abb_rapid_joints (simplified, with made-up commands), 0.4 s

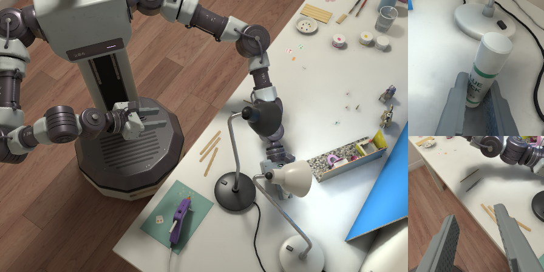R joints 69 21 -54 111 -63 5 -108, 427 138 244, -12 87 -48, 98 18 7, 42. L joints 58 58 -89 68 7 -5 -94, 723 454 27, 91 -8 -41, -9 -100 0, 19. Torso joints 639. Camera 1123 63 1364, -46 14 -88, 31 95 -1
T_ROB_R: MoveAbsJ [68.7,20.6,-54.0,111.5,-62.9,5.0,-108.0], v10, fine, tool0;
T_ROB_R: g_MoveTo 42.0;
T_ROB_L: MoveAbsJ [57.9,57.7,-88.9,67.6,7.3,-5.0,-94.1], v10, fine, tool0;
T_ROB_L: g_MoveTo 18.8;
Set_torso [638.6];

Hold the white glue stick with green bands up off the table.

T_ROB_R: MoveAbsJ [67.4,14.2,-58.1,106.8,-60.8,-6.2,-105.9], v150, fine, tool0;
T_ROB_L: MoveAbsJ [56.4,69.4,-92.8,85.9,12.4,-10.3,-95.4], v200, fine, tool0;
T_ROB_L: g_MoveTo 0.0;
